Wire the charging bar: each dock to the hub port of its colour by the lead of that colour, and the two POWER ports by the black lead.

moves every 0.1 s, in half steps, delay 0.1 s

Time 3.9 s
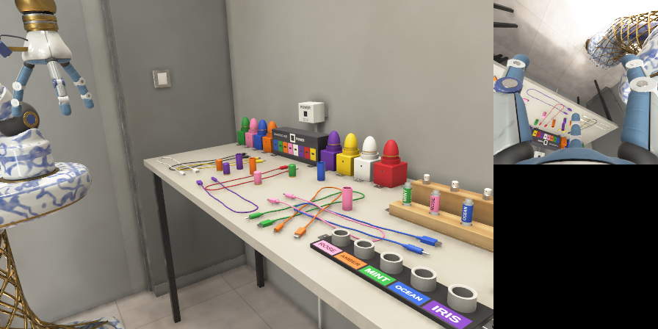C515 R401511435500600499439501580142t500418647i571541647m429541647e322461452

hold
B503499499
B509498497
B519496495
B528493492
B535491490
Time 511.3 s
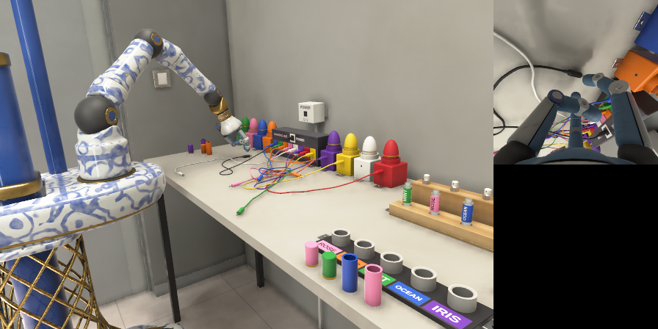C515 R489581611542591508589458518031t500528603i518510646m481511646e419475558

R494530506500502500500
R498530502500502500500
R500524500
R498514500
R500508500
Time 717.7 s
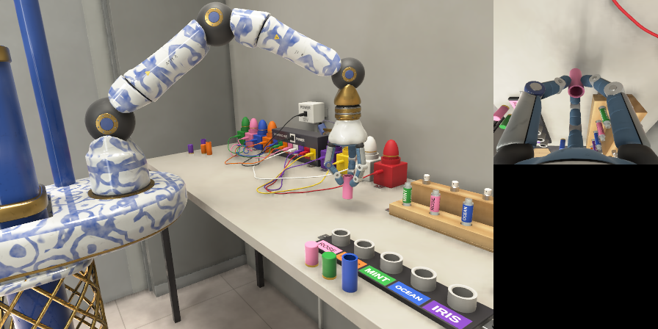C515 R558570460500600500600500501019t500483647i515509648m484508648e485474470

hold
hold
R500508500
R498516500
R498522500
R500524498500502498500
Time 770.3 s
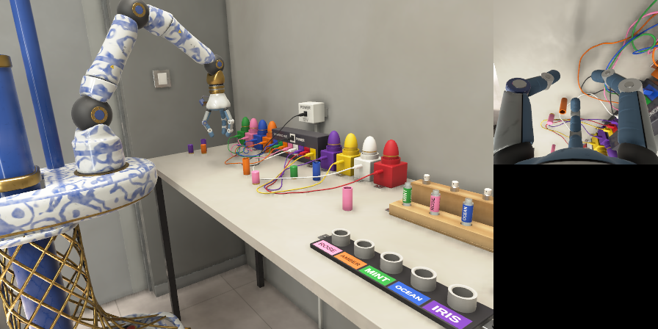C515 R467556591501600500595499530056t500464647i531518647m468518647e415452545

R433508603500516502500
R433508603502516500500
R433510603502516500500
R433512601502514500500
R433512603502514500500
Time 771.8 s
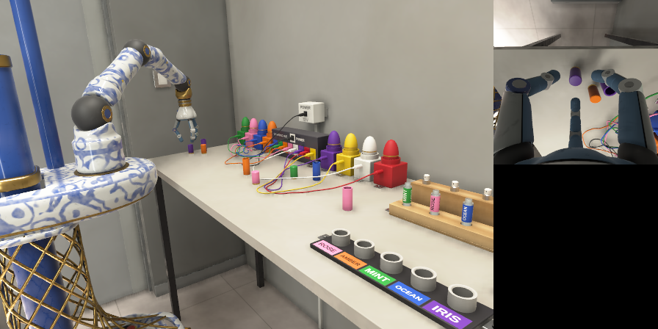C515 R427572652500600500600500501056t500464647i531518647m468518647e402479581

hold
hold
hold
R502510494
R502520490
R502530492
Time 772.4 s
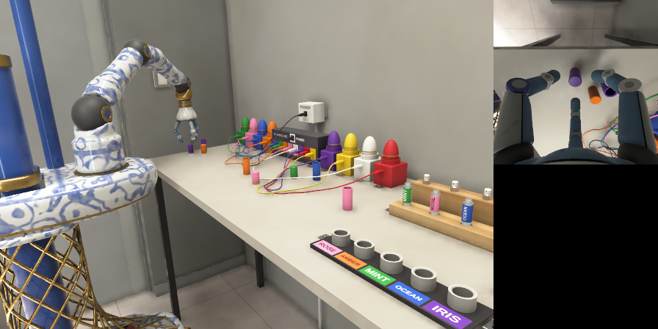C515 R427574651500600500600500502056t500464647i531518647m468518647e403479581

R502534496
R502530500
R500520498
R500508498
R500502500
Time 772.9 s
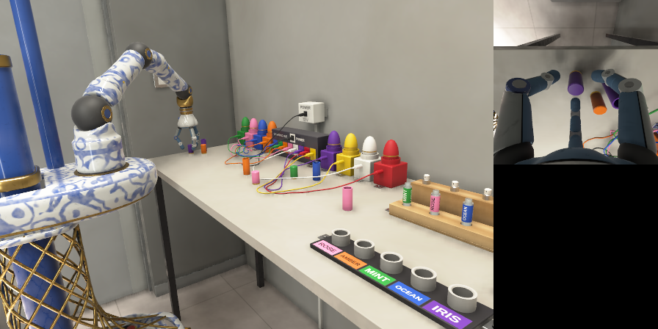C515 R427581650500600500600500502056t500464647i531518647m468518647e403481582

hold
hold
Rt500510500i492495500m509496500
Rt500521500i486492501m514492501
Ri486492501m514492501
Ri488493499m512493499
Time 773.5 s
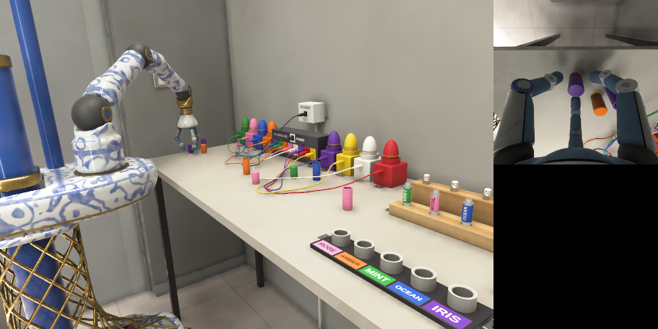C515 R427581651500600500600500502034t500478647i523513648m477513648e403482582

hold
Ri494496498m506497499
Rt500502499i491495497m509496498
Rt500504498i488494495m512495496
Rt500505498i485493494m514494494
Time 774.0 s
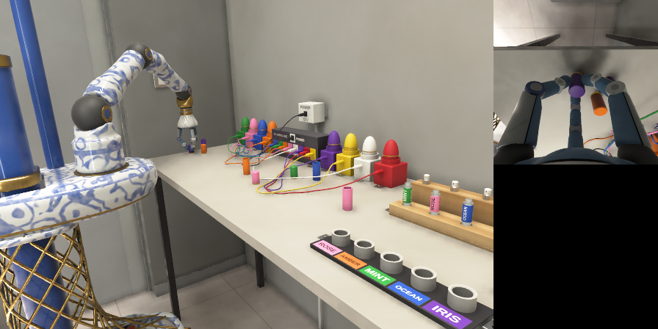C515 R427581651500600500600500502020t500483647i517509648m484509648e403482582

Rt500507497i483492492m516493492
Rt500508496i481492490m518493490
hold
R500496500
R500476500
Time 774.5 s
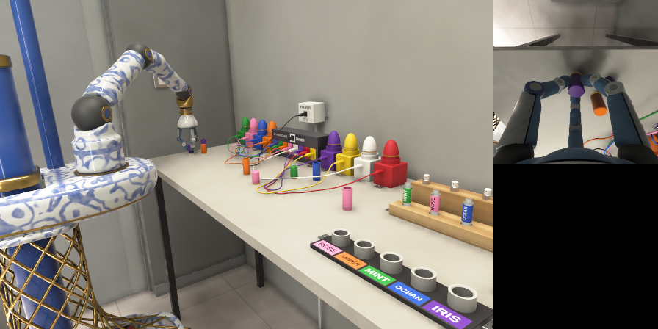C515 R427581651500600500600500502019t500483647i516508648m484508648e403482582

R502454496
R509432478
R520424457
R533438430
R542462412
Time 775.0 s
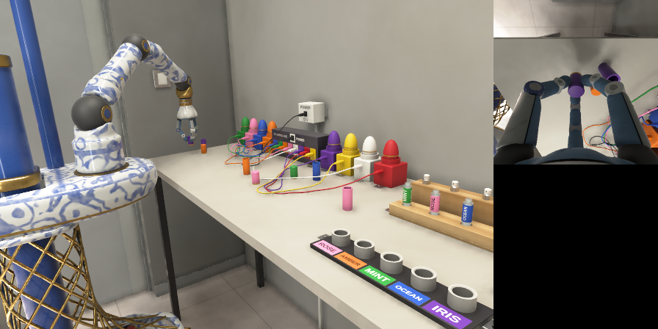C515 R429568646500600500600500502019t500483647i516508648m484508647e403473576

R549478402
R549486400
R547492400498502500500
R547494400
R547496400
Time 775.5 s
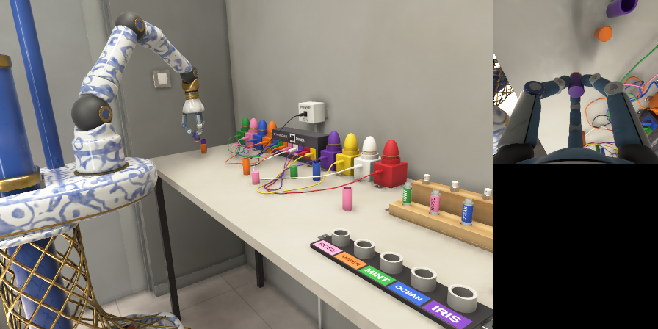C515 R443562619501600501600499501019t500483647i516508648m484508647e406457558

R547498400
R547500402
R547500400
R547500400
R547502400
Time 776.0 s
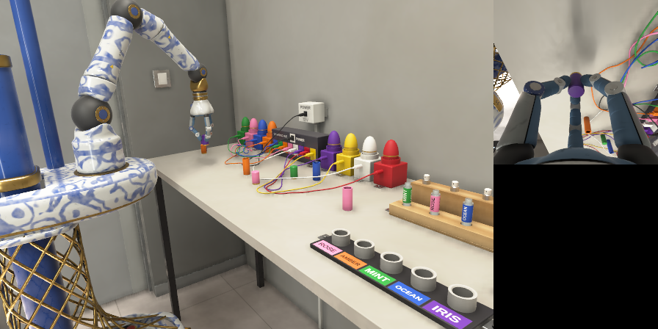C515 R455562593501600501600499501019t500483647i516508648m484508647e409450545

R547504402
R547506400
R549508398
R547512402
R542526412
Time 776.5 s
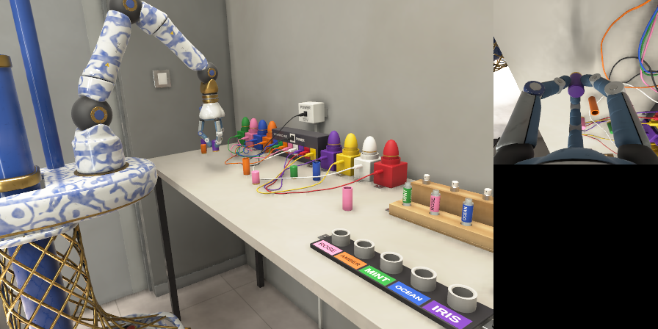C515 R467563569501600501600499501019t500483647i516508648m484508647e413449537

R536540426
R522544453
R509538482
R500522498
hold
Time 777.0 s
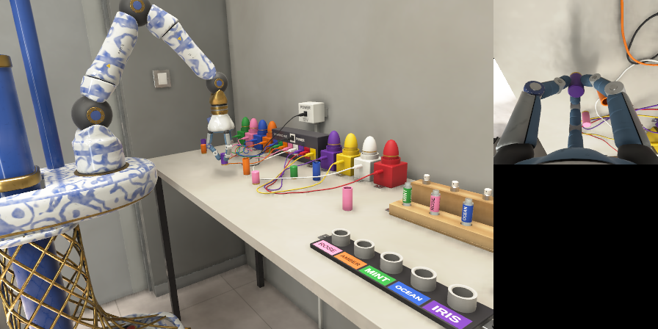C515 R474573553500600500600500501019t500483647i516508648m484508647e421452535

hold
hold
R498506504
R498514506
R498522504
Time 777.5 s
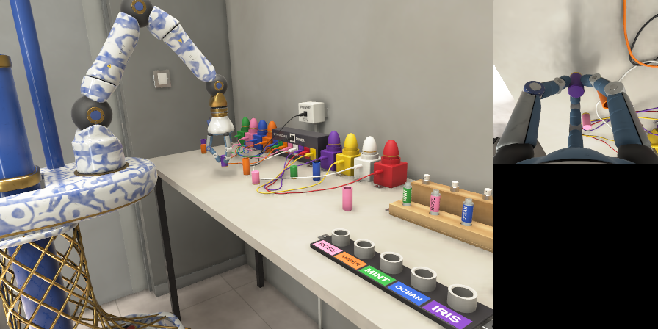C515 R474575554500600500600500501019t500483647i516508648m484508647e422452535

R498526502
R498522502
R498518500
R500514500
R500510500
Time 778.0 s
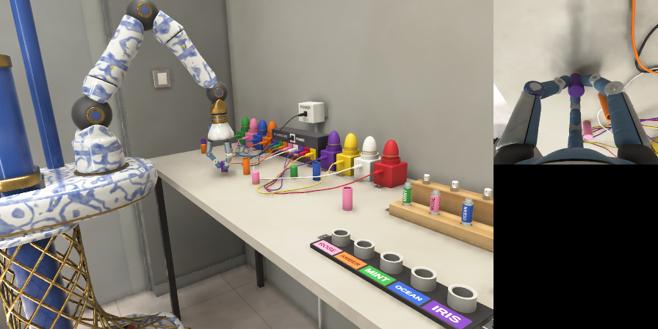C515 R473580554500600500600500501019t500483647i516508648m484508647e425455537

hold
hold
hold
R502500500
R502502500
R500502500
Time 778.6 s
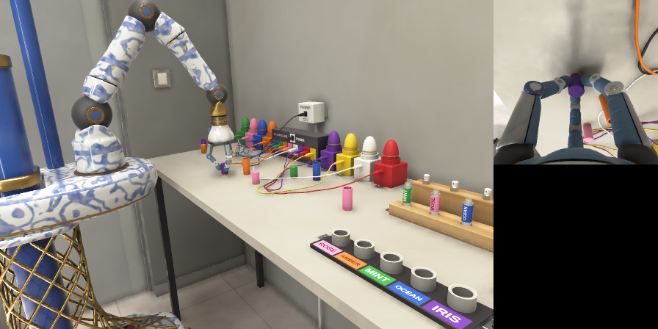C515 R473581554500600500600500501019t500483647i516508648m484508647e425455537

hold
Rt500503500i496499498m504499498
Rt500504500i494499497m506499498
Rt500493500i507505499m493505499
Rt500482497i512507498m488508498
Rt500487494i512506497m489506497
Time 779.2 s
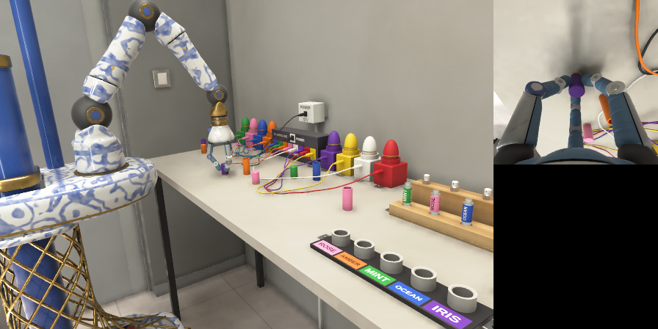C515 R473581554500600500600500501025t500480647i518511647m482510647e426455537

Rt500482498i515508499m485508499
Rt500492502i507504501m492504501
Rt500496503m497502501
Rt500502502i499500501m501500501
hold
